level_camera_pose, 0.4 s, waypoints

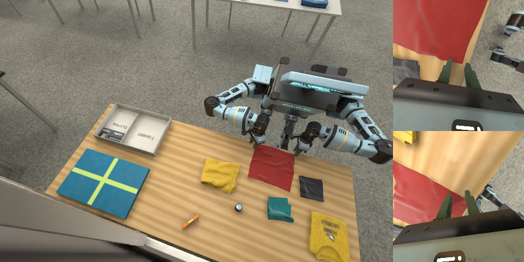R 331 1069 584, -2 100 -9, -35 8 93, 31. L 594 1095 538, -9 98 -16, 32 18 93, 30. Base. Camera 1136, -2 84 54, 100 2 0
R583767396498600491465508593031 L648774385491598484532518593030 B500500500

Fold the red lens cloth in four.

R582759394498600493449505586033 L649766384492599488532514594035
